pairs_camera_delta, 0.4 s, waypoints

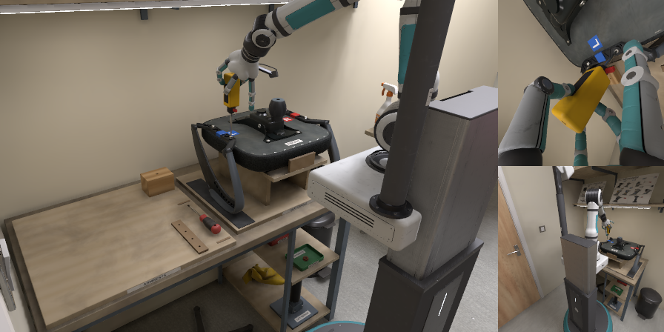R -59 -266 1254, -41 41 82, -81 26 -53, 40, tips 0 -29 145, 96 -31 142, 17 22 145, -16 22 146, -89 -29 145. Base. Camera 791, 2 -89 -46

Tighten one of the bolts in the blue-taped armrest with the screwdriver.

position x=+2 y=+6 z=+1 grip=-15 thumb thumb_x=+0 thumb_y=+28 thumb_z=-17 index index_x=+0 index_y=+0 index_z=+0 middle middle_x=-11 middle_y=-24 middle_z=-14 ring ring_x=+8 ring_y=-25 ring_z=-14 little little_x=+0 little_y=+0 little_z=-1 | base forward=+0 left=+0 turn_left=+0.0
